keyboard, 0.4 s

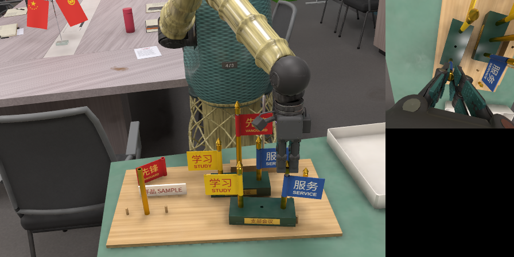R 184 581 845, 0 100 0, 12 0 99, 11. Base. Camera 765, -4 48 88, 100 8 0

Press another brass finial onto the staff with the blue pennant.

> a6 f3 w3 x11
